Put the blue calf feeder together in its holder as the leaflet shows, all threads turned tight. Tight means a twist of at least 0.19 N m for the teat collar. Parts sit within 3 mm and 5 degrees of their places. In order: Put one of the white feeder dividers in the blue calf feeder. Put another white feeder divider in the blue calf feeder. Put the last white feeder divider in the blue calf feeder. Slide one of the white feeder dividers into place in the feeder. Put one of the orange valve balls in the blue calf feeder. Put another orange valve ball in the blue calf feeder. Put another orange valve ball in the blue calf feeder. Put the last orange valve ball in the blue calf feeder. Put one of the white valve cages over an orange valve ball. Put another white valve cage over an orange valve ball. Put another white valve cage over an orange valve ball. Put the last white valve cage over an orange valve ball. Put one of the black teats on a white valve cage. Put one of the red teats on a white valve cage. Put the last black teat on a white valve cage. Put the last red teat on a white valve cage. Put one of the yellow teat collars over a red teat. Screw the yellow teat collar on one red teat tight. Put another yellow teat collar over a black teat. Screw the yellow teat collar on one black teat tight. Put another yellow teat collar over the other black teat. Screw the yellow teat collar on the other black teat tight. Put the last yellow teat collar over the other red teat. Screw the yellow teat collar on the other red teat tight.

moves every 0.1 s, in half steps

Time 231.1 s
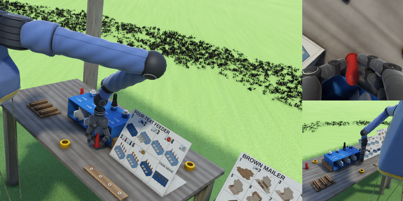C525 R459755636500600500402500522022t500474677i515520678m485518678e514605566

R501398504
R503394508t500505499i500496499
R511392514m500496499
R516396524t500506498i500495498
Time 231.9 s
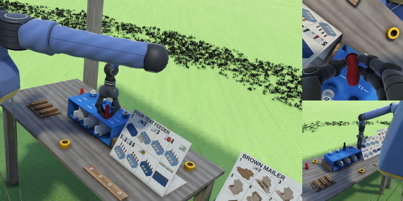C525 R470713650500600501402500522020t500475676i515520678m485517678e513595557

R556452576e501482540
R560466579e504486548
R561478581t500503499i500496499m500498499
R561484581
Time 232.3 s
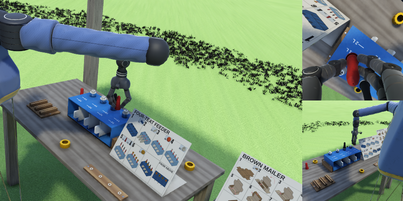C525 R483707667499600500402499522020t500475676i515519678m485517677e514591568

R558490579t500504499
R553492572m500497500
R540494552t500505499i500495499e497494543
R524494534m500496499e499490529
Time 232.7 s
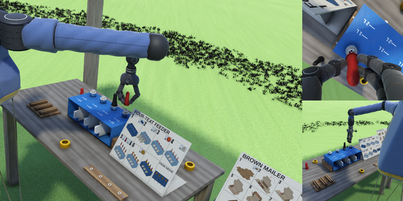C525 R494707681499600499402499522020t500475676i515519678m485517678e514590580

R509494515i500496499m500497499e498498514
Rt500504499m500498499
hold
hold
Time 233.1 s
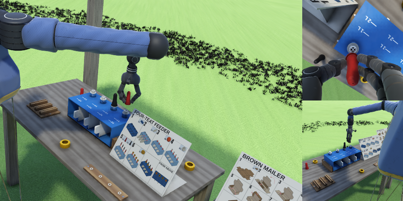C525 R495706683500600500402500522020t500475677i515519678m485517678e514589582

R497504492502500500500
R494512487
R493522481504500501500
R492532479507500503500
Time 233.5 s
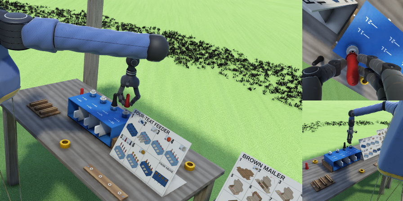C525 R495709681500600502402499522020t500475677i515519678m485517678e514590579

R495534481
R496528489
R495524497
R496518499
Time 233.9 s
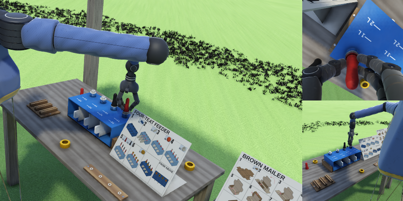C525 R494717678499600503402498522020t500475677i515519678m485517678e514593576

R495514497
R498512498t500505498
hold
hold
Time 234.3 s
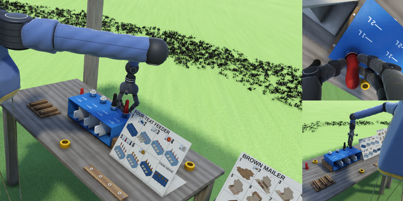C525 R494719678499600503402498522021t500474676i515520679m485517678e514594577

Ri500495498
hold
Rt500503499i500496499m500498500
Rt500501500i500499500m500499500
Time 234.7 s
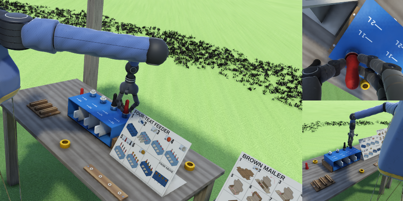C525 R494719678499600503402498522022t500474676i515520679m485517678e514594576

Rt500499500i500501500m500501500
Rt500498500i500502500m500502500
R498498498t500497500i500503500m500504500
Rt500496500i500504500m500505500
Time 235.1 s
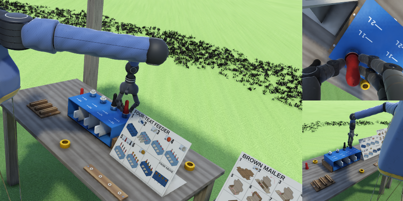C525 R494719678499600503402498522026t500472677i515523679m485519678e514594576

Rt500489500i500513499m500515500
Rt500492500i500511499
Rt500496500
hold
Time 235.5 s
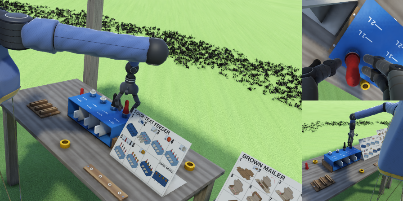C525 R494719678499600503402498522048t500463677i515534678m485533678e514594576

R498494498
R498480498m500501500
R496462499
R498434498
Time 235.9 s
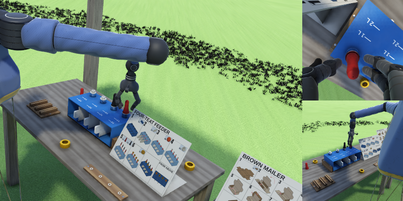C525 R494714678499600503402498522048t500464677i515535678m485534678e514593575

R502412500e499476484
R517410505e500474490
R537420512e500482498
R562456518e498486513
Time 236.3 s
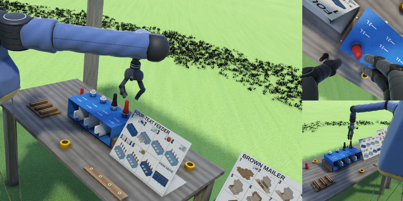C525 R500696680498600504402498522048t500464677i515535678m485534678e514588572

R583494524496500501500
R592520527498500498500
R590536527
R587548523497500496500
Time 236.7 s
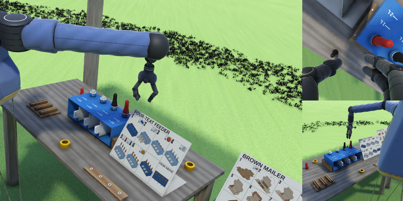C525 R521703686498600502402497522048t500464677i515535678m485534678e514588579

R583554522
R579562523
R575570521e493522556
R566578517501500496500
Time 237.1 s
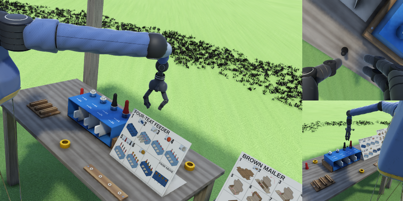C525 R538717691498600500402498522048t500464677i515535678m485534678e513592590

R555586515
R541590511499500496500
R528588507
R515568504e488534537
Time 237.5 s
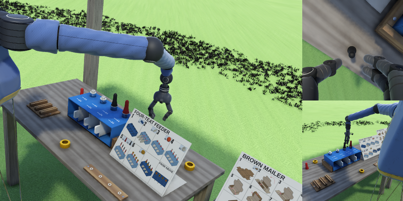C525 R547736693499600499402499522048t500464677i515535678m485534678e511600602

R506544499e492524524
R498518498e495512515
R495504497e495508509
Re497510509
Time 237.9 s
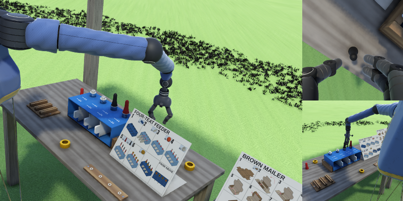C525 R548740693500600500402500522048t500464677i515535678m485534678e511602604

hold
hold
hold
hold
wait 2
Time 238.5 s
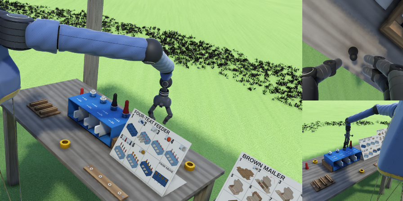C525 R548741693500600500402500522048t500464677i515535678m485534678e511602603

hold
R497506496
R495518497
R495534497
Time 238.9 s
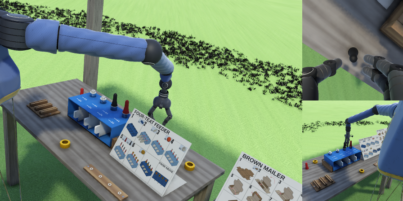C525 R548744693500600500402500522048t500464677i515535678m485534678e510603604

R496550499
R498558498
R496556499
R498550498e487532529
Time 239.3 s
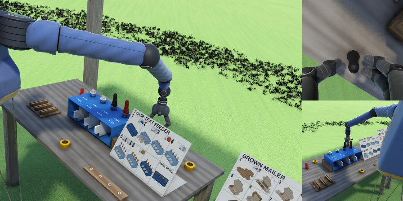C525 R548756693500600500402500522048t500464677i515535678m485534678e509610608

R496542499
R498526498
R497514496
hold
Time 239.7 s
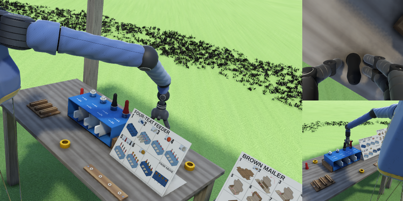C525 R547763693500600500402500522048t500464677i515535678m485534678e507613611

hold
hold
Rt500505500i500495500m500495500
hold
Rt500505500i500495500m500495500
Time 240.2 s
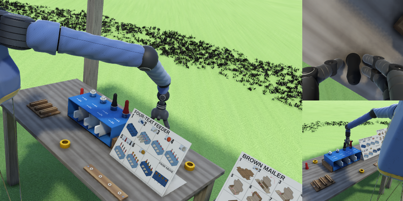C525 R547763693500600500402500522042t500467677i515532678m485531678e507614611

Rt500505500i500495500m500495500
Rt500505500i500495500m500495500
Rt500505500i500495500m500495500
Rt500505500i500495500m500495500
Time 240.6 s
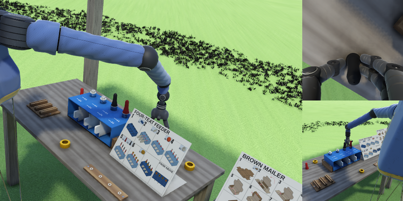C525 R547763693500600500402500522030t500473677i515526678m485526678e507614611

Rt500505500i500495500m500495500
Rt500505500i500495500m500495500
Rt500502500i500495500m500495500
Rt500500499i500501500m500499500
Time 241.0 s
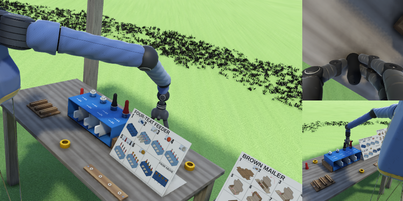C525 R547763693500600500402500522023t500477677i515522678m485521678e507614611

Rt500504498i500498499m500498499
Rt500508497i500496498m500497498
hold
hold
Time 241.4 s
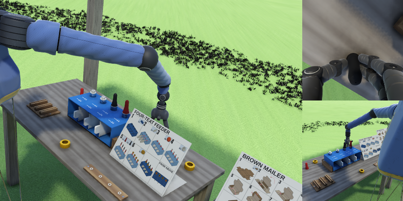C525 R548763693500600500402500522021t500478676i515522678m485521678e507614611

Rt500505499i500495499m500496499
hold
hold
R496482499
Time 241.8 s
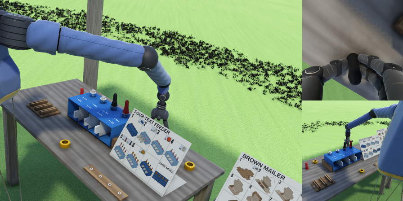C525 R547763693500600500402500522020t500478676i515521678m485520678e507614611

R494462499
R486436502
R474418504
R459412509
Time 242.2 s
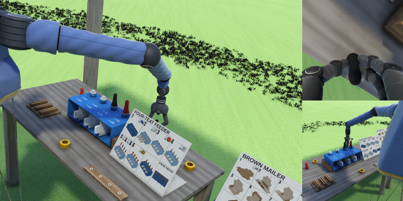C525 R545751694500600500402500522019t500478676i515521678m485520677e510607606

R446416514e504462489
R431424522e502468500
R423434524e499474504
R417442525
